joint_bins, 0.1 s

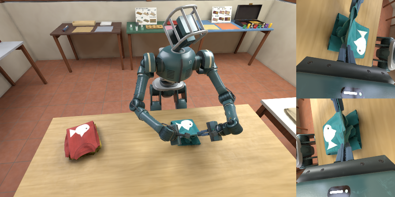R joints 58 20 -45 67 -89 101 -44, 505 -73 78, -32 57 -75, 92 0 -39, 4. L joints 59 17 -45 64 -91 101 -44, 508 56 77, -34 -57 -75, -91 0 41, 4. Torso joints 344. Base. Camera 926 -335 842, -71 10 -70, 13 99 1

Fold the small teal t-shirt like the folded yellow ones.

128 126 127 122 128 128 125 0 129 126 127 122 128 128 126 7 128 128 128 128
